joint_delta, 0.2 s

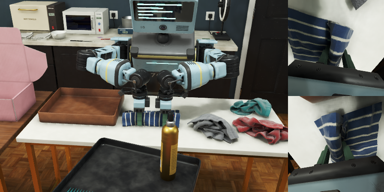R joints 136 23 -98 92 99 -85 -26, 549 -83 817, 1 1 -100, -100 -5 -1, 37. L joints 136 15 -99 86 100 -84 -17, 547 31 815, 1 0 -100, 100 5 1, 36. Torso joints 260. Base. Camera 1674 38 1477, -90 -8 -43, -9 100 1

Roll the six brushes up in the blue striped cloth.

R498500499500498502500497 L499500500500499501500497
